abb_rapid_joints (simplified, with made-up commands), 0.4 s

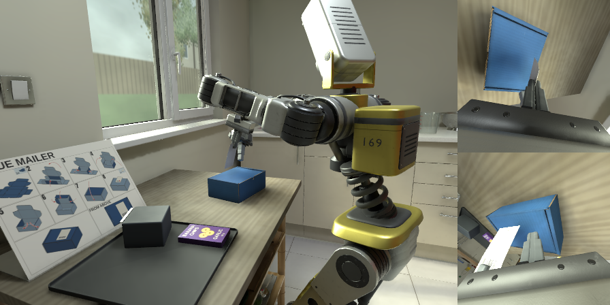R joints 95 11 -113 41 -40 84 14, 547 -58 130, -28 41 -87, 10 -88 -46, 0. L joints 108 10 -101 84 -91 85 1, 512 14 203, 32 11 -94, 89 29 34, 0. Torso joints 382. Base. Camera -329 790 403, 73 -65 -20, -67 -74 -3
T_ROB_R: MoveAbsJ [95.4,10.7,-113.1,41.5,-39.7,84.4,13.7], v10, fine, tool0;
T_ROB_R: g_MoveTo 0.0;
T_ROB_L: MoveAbsJ [107.9,10.1,-101.5,83.6,-91.3,84.6,1.0], v10, fine, tool0;
T_ROB_L: g_MoveTo 0.0;
Set_torso [381.5];
Set_base [0.0,0.0,0.0];

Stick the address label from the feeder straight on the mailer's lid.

T_ROB_L: MoveAbsJ [107.5,9.6,-100.9,83.3,-91.9,83.0,-3.7], v30, fine, tool0;
T_ROB_L: g_MoveTo 0.3;
Set_base [-0.1,0.1,0.0];
